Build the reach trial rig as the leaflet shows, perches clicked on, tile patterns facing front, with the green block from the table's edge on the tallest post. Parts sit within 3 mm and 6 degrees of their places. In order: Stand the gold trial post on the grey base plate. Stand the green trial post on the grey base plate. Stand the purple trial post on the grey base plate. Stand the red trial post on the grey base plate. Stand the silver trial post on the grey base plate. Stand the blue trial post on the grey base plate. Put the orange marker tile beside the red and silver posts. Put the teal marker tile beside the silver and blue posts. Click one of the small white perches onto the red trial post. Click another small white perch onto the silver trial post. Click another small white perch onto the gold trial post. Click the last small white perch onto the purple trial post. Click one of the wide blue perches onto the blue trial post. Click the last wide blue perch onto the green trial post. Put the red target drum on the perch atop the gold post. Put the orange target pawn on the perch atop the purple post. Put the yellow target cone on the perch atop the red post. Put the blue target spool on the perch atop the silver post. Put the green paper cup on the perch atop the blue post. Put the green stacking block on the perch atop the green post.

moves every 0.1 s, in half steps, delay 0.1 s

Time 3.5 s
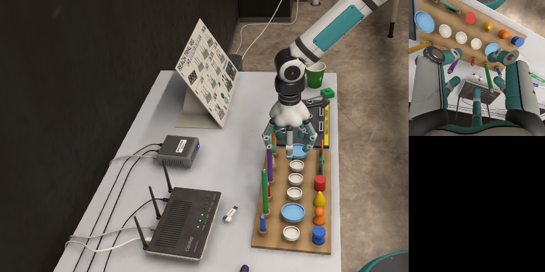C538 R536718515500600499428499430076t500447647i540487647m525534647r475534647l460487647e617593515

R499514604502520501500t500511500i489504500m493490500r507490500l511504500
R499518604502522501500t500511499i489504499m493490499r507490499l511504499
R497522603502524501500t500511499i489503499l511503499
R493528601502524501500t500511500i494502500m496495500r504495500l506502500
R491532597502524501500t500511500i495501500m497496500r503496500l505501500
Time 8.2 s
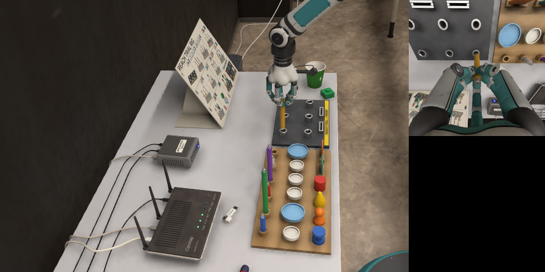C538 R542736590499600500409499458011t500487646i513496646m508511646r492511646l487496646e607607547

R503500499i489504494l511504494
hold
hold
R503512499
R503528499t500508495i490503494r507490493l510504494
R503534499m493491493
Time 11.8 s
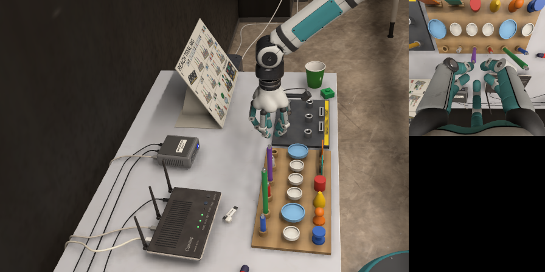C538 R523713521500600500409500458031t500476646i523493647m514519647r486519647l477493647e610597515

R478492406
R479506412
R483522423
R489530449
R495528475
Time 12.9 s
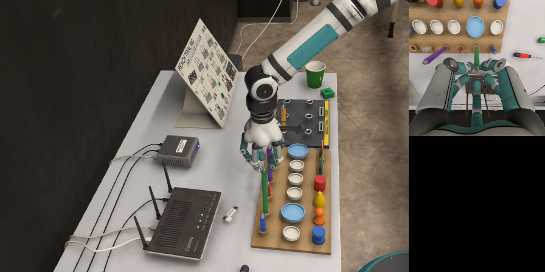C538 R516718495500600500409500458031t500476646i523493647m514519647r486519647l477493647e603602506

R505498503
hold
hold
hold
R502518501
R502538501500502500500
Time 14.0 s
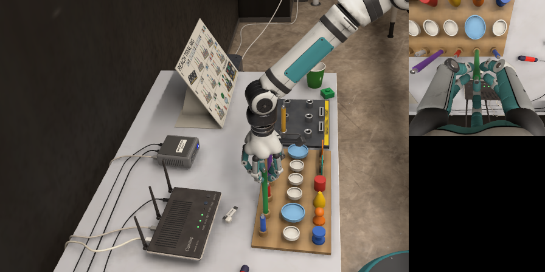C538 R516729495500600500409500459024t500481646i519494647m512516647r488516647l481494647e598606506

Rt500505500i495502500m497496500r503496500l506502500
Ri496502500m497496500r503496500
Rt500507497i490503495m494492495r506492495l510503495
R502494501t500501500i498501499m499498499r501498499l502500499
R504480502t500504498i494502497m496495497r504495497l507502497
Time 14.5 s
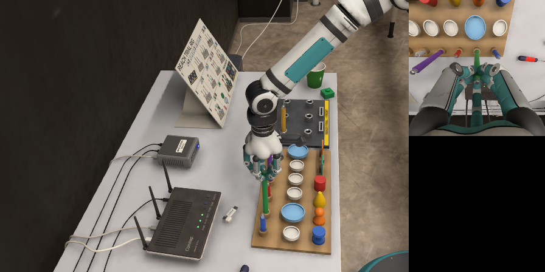C538 R517729495500600500409500459013t500486646i513496646m509512646r491512646l486496646e598606506

R503464504t500509495i486504492m492489492r509488492l514505492
R510458507t500515491i479507486m487483487r513482486l521507486
R517460516t500513492i481506488m489484488r511484488l519506487
R536460535t500511493i483506489m489486490r510486489l517506489
R549458556t500511494i484505490m490487491r510486490
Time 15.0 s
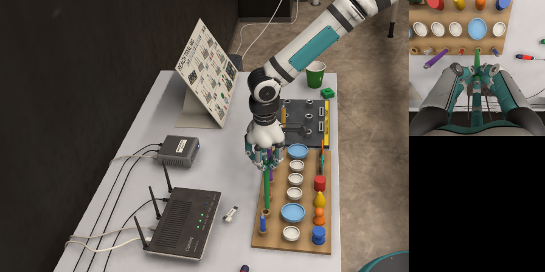C538 R520719498500600500409500459011t500487645i512496646m508511646r492511646l488496646e605600508

R556462573
R557470585
R549478595t500510494r510487490l516505490
R542486600i485505491m491488491r509487491l515505491
R536494601t500509495i486505492m491488492r509488492
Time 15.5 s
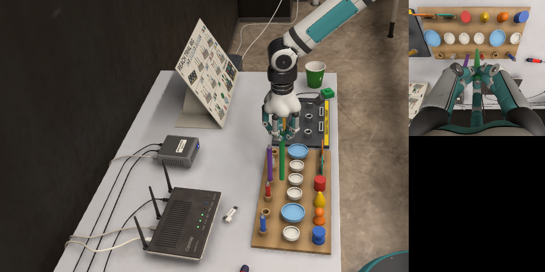C538 R534712522500600500409499459011t500487646i512496646m508511646r492511646l488496646e618592516

R534498602m491489492l514505492
R531500603r508488492
R530500605i487504492m492489492r508489492
R530498605t500508496m492490493l513505492
R531496603i488504493r508490493
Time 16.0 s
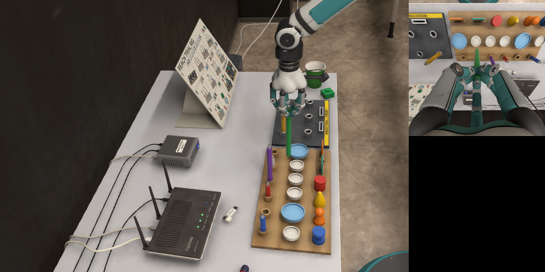C538 R542712550500600499409500459011t500487646i512496646m508511646r492511646l487496646e622591525

R532492601m493491493r507490493l512504492
R534492602t500507496i489504494m493491494r507491494l511504493
R531492603i490503494m494492494r506491494
R525494605t500506496m494492495l510504494
R518498605502500501500r506492494
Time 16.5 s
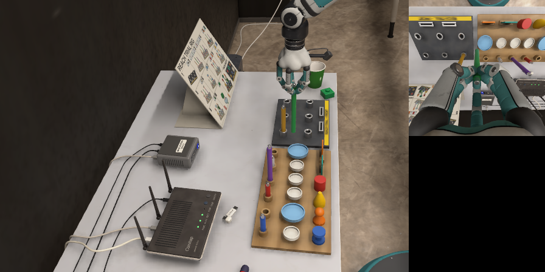C538 R550711578500600499409500459011t500487646i513496646m508511646r492511646l487496646e623593534

R511504606t500507496r507491494l511504494
R501514603t500509495i487504492m492490492r508489492l513505492
R493522601t500510494i485505490m490488491r509487491l515505490
R489526592l516506490
R486528577t500511494m490488491r510487490
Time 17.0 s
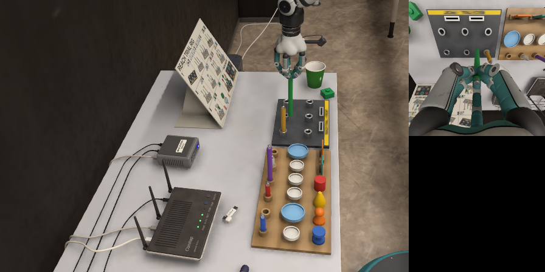C538 R549716606500600499409500459011t500487645i512496646m508511646r492511646l487496646e616601549

R489528551i484506490m490486490r511486490l517506489
R495522527i483506490m489486490r511485489l518506489
R498510508
R500502500i484505490r510486490l517506490
Ri485505490m490488491r510487490l516506490
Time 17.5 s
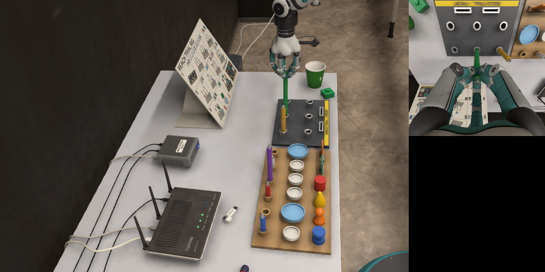C538 R547721614500600500409500459011t500487646i512496646m508511646r492511646l488496646e612607554

Rt500510494i486505491m491489491r509488491l515506490
Rt500509495i487505492m492489492r509488492l514505491
Ri487504492r508489492
R502496496m492490493l513505492
R500496496
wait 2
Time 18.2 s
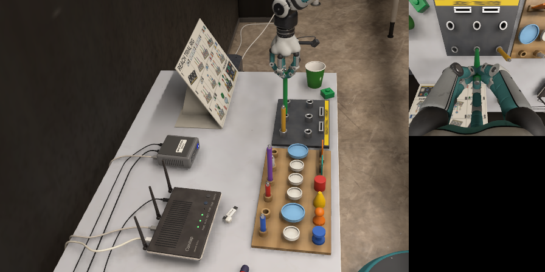C538 R547721613500600500409500459011t500487646i512496646m508511646r492511646l487496646e612606554

hold
R503502499
R504506500
R504516500
R503524499
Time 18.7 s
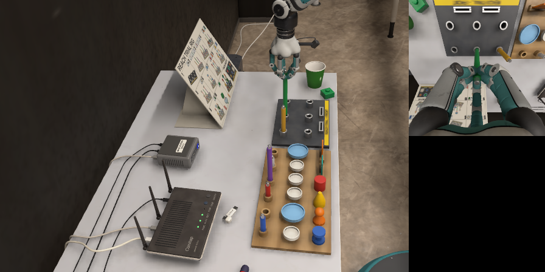C538 R547723613500600500409500459011t500487646i512496646m508511646r492511646l487496646e612607555

R501530498
R501528498t500506497i491503495m494493495r506492495l510504494
R503516499t500502499i497501498m498497498r502497498l503501498
R503506499t500499500i501500500m500501500r500501500l499500500
hold
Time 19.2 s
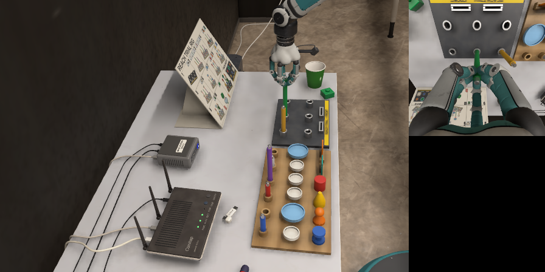C538 R547729614500600500409500459014t500486646i514496646m509512646r491512646l486496647e610609556

Rt500499500m500501500r500501500
Ri501500500m501501500r499500500l499500500
Rt500497500i503499500m502502500r498502500l497499500
Rt500493500i508497500m504506500r495506500l492497500
Rt500493500
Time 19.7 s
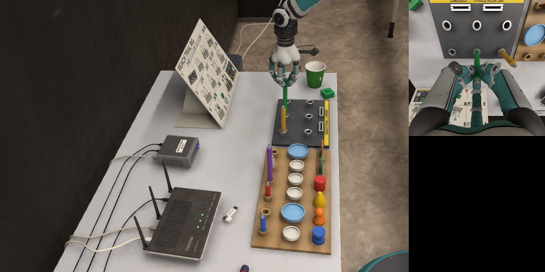C538 R547729613500600500409500459020t500482646i517495646m511515646r489515646l483495647e610610556

Rt500495500m503504500r497504500
Rt500497500
R503488499
R503472499
R500456496t500500501
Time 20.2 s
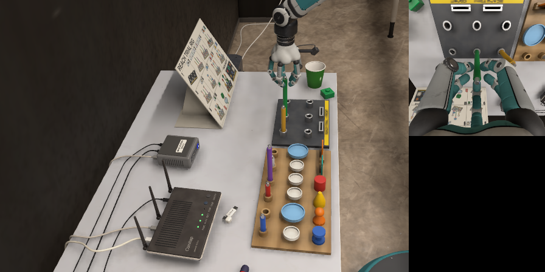C538 R547727614500600500409500459030t500477646i522493647m513519646r486519646l478493647e611608555

R497444489
R491446470t500499500i501500500m501501500r500501500
R485458444
R478472422
R474484409
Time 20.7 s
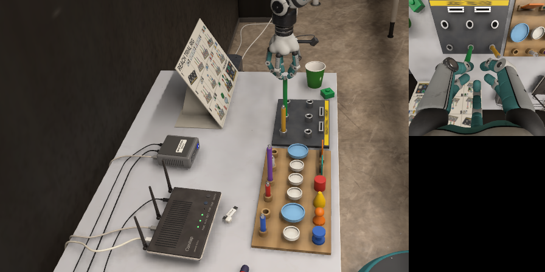C538 R543715602500600500409500459032t500476646i523493647m514519646r486519646l478493647e614602547

R473494402
R474498400
R476500401
R478498402
R478498402
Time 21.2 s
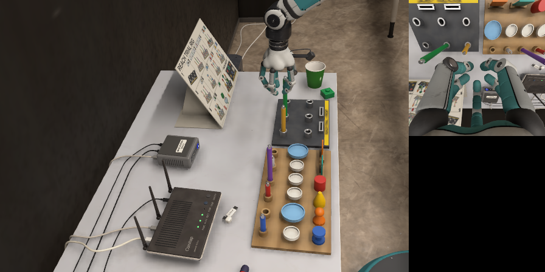C538 R536714575500600501409500459032t500476646i523493647m514520646r486519646l478493647e613598536

R476498401
R476504401
R477510404
R478516406
R478522406
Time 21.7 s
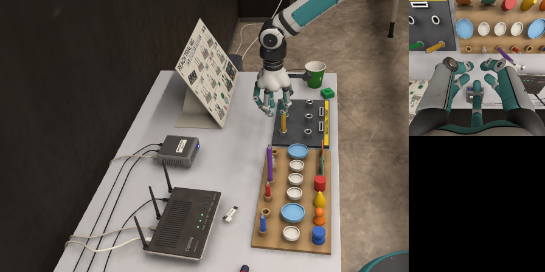C538 R528717546500600501409500459032t500476646i523493647m514520646r486519646l478493647e611597526

R478528411
R482532420
R487530441
R493526467
R498516487
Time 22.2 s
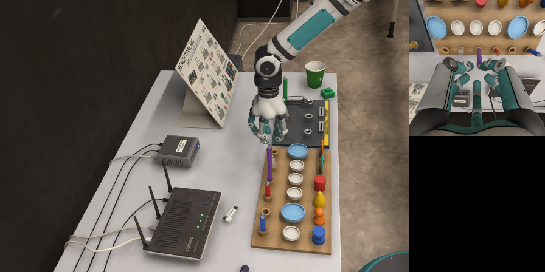C538 R524725529500600501409500459032t500476646i523493647m514520646r486519646l478493647e605600520

R502506496
hold
hold
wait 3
R504498505
hold
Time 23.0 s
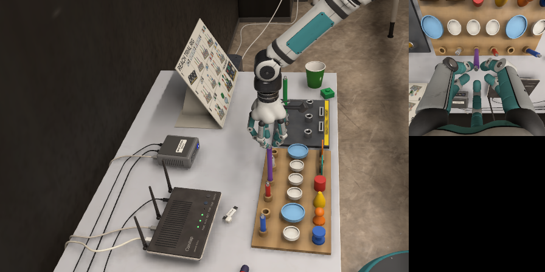C538 R524726529500600500409500459032t500476646i523493647m514520646r486519646l478493647e604601520

hold
hold
R502518501
R502538501
R501546503498500499500
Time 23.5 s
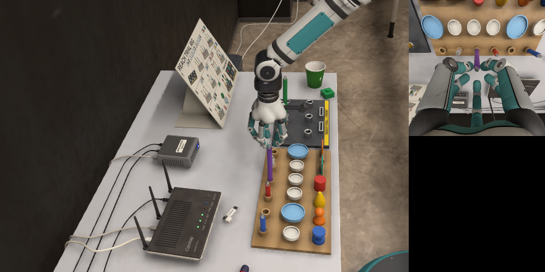C538 R524729529500600500409500459032t500476646i523493647m514520646r486519646l478493647e602602520

R504540502t500501500i498500500m499499500r501499500l502501500
R504524502500500500500t500505500i495501500m497496500r503496500l505502500
R504508502t500508500i492502500m495494500r505493500
Rt500507500i495502500m496494500r503496500l505502500
Ri495502500m497496500r503495500l506502500
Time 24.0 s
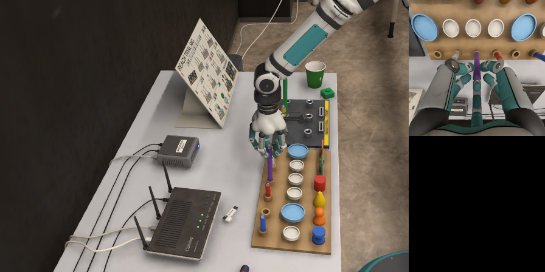C538 R524736529500600500409500459022t500482646i518494647m511516647r489515647l482494647e599605521

Rt500502500r501498500l503501500
Rt500507496i489504494m494492494r507490494l511503494
R504496502t500501501i498501500m499499500r501498500l502500500
R504480502t500502499i495502497m497496498r503496497l506502497
R504464502t500510495i484505491m491488492r510487491l516505491
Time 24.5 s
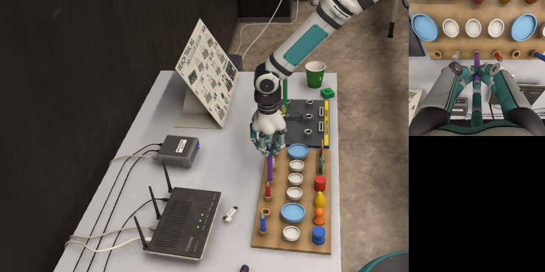C538 R524736529500600500409500459014t500485646i514495647m509512646r491512647l486495647e600604520

R508458506t500518488i474508481m485479482r516479481l526509481
R516462517t500516490i476508483m486481484r514480484l524508483
R532458538t500514491i478507485m487483486r513482485l522508484
R548456558i479507485r513483486l521507485
R555458575
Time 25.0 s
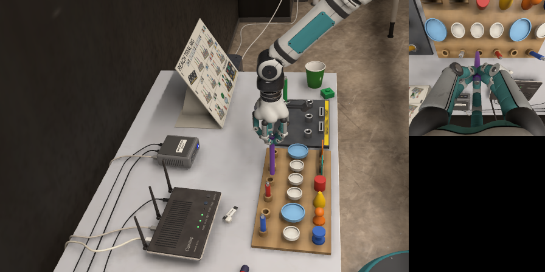C538 R528725535500600500409500459010t500487645i512496646m508511645r492510645l488496646e609598522

R554464586
R550472593
R546482595
R542488600
R536492601
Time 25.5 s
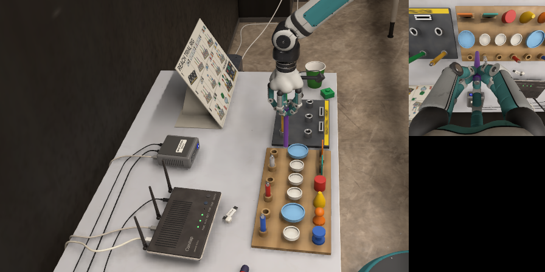C538 R543718562500600499409500459010t500487645i512496646m508511645r493511645l488496646e618594530

R534494602
R534496602
R531496603
R531496603
R528496604502500501500
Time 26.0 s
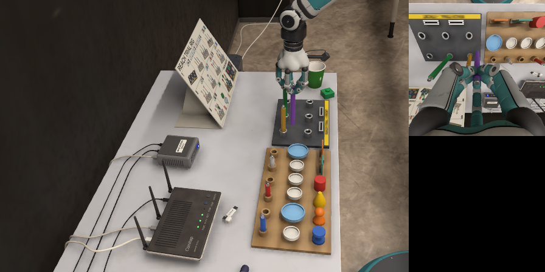C538 R550717587500600499409500459010t500487645i512496646m508511645r493511645l488496646e619596541

R526498603
R521502604
R517506604
R506514603
R496522600
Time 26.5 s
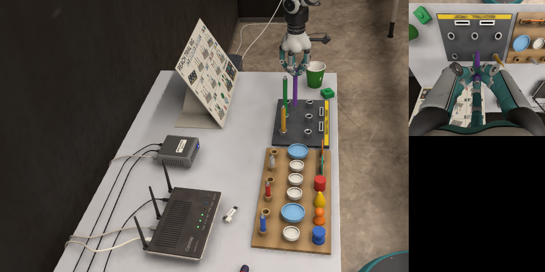C538 R556718616500600499409500459010t500487645i512496646m508511645r493511645l488496646e617605555

R487532591
R485536578
R486534551
R491526525
R497512505
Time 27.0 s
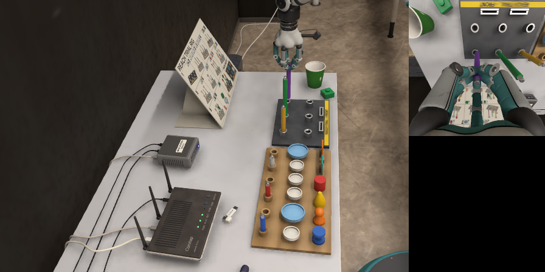C538 R552727637500600499409500459010t500487645i512496646m508511645r493511645l488496646e611619568

R501502498
hold
Rr512482486l521508485
hold
hold
R500496496
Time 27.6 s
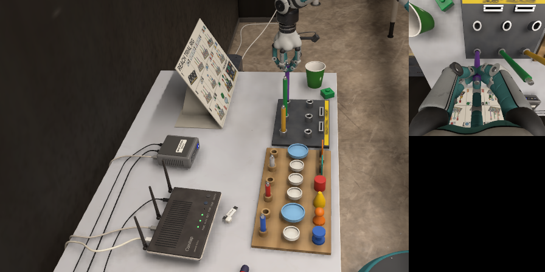C538 R552729637500600500409500459010t500487645i512496646m508511645r492510645l488496646e611619568

R499496493
hold
hold
hold
R502500501
R502504501503500499500
